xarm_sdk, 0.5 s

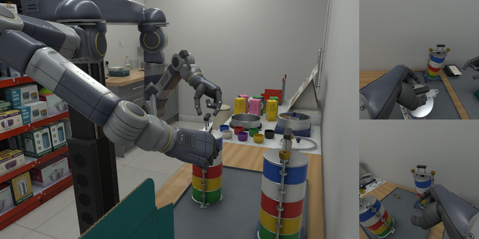R 447 -260 288, -8 71 -70, 98 20 9, 24, tips 15 19 125, 15 74 125, 6 43 74, -10 40 66, -21 39 59. L 376 2 323, 11 -63 -77, -99 -16 0, 21, tips 15 -22 124, 15 -72 125, 7 -44 74, -10 -40 66, -21 -39 59. Base. Camera 660 -882 575, -38 88 -29, 92 39 -2
right.set_servo_cartesian([446.6, -259.7, 287.9, 172.9, -45.2, 106.8])
right.set_gripper_position(214)
right.move_thumb(15.1, 19.4, 124.8)
right.move_index(15.1, 74.2, 125.5)
right.move_middle(6.5, 43.1, 74.1)
right.move_ring(-9.8, 40.2, 65.8)
right.move_little(-21.0, 39.0, 59.3)
left.set_servo_cartesian([376.2, 2.3, 322.7, -179.7, -39.9, -80.9])
left.set_gripper_position(186)
left.move_thumb(15.0, -21.8, 123.9)
left.move_index(14.8, -72.0, 125.1)
left.move_middle(6.5, -43.6, 73.9)
left.move_ring(-10.1, -40.2, 65.9)
left.move_little(-21.3, -39.5, 58.6)
base.move(0.0, 0.0, 0.0)

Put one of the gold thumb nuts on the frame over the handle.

right.set_servo_cartesian([447.0, -259.5, 287.8, 172.9, -45.2, 106.8])
right.set_gripper_position(213)
right.move_thumb(15.0, 19.8, 124.4)
right.move_index(15.3, 73.6, 125.5)
right.move_middle(6.5, 43.4, 73.9)
right.move_ring(-9.9, 40.2, 65.7)
right.move_little(-20.9, 39.0, 58.7)
left.set_servo_cartesian([376.7, 2.3, 334.8, -179.8, -39.9, -80.9])
left.set_gripper_position(184)
left.move_thumb(14.4, -21.3, 123.8)
left.move_index(14.8, -71.8, 125.0)
left.move_middle(6.4, -43.9, 73.8)
left.move_ring(-10.1, -40.1, 65.4)
left.move_little(-20.9, -39.6, 58.6)
base.move(0.1, 0.0, 0.0)
